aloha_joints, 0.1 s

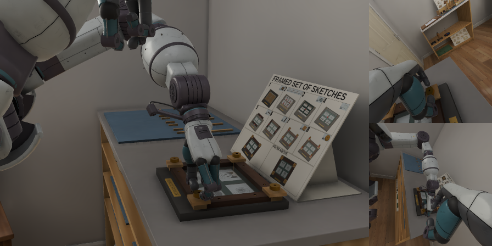R joints 140 98 -44 120 132 -103 -4, 343 -444 384, 0 0 -100, 71 71 0, 16, tips 24 32 133, 26 84 135, 8 55 93. L joints 153 1 -112 103 113 -27 2, 530 -341 48, 0 -1 -100, 1 100 -1, 16, tips 24 -32 133, 25 -84 135, 9 -54 92. Torso joints 281. Base. Camera 167 -1109 427, 38 90 -24, 92 -39 0
[2.676, 0.009, -1.961, 1.800, 1.965, -0.470, 0.041, 0.14, 0.024, -0.032, 0.133, 0.025, -0.084, 0.135, 0.009, -0.054, 0.092, 2.439, 1.711, -0.764, 2.090, 2.306, -1.799, -0.064, 0.14, 0.024, 0.032, 0.133, 0.026, 0.084, 0.135, 0.008, 0.055, 0.093, 0.281, 0.000, 0.000, 0.000]

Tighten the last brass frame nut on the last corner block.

[2.807, -0.039, -2.055, 1.860, 1.752, -0.360, 0.487, 0.14, 0.024, -0.032, 0.133, 0.025, -0.084, 0.135, 0.009, -0.054, 0.093, 2.439, 1.710, -0.764, 2.090, 2.305, -1.799, -0.063, 0.14, 0.024, 0.032, 0.133, 0.026, 0.084, 0.135, 0.009, 0.055, 0.093, 0.281, 0.000, 0.000, 0.000]
